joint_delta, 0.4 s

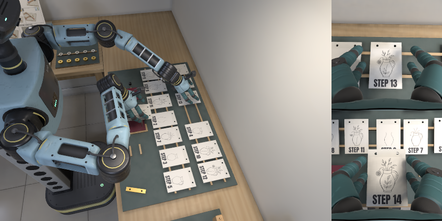R joints 86 31 -89 124 -123 92 3, 441 -48 919, 49 0 -87, 0 -100 -1, 74, tips 19 -45 131, 19 45 131, -19 48 131, -19 -48 131. L joints 95 2 -122 50 -101 45 -28, 715 47 864, 61 0 -79, 0 -100 0, 88, tips 19 52 131, 19 -52 131, -19 -52 131, -19 52 131. Torso joints 640. Base. Camera 384 -607 1711, 17 55 -82, 97 -23 5

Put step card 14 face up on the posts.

R479490492593513552591500t500500500i500500500m500485500r500514500 L498500498500498497502501t500500500i500500500m500500500r500500500 B500500500
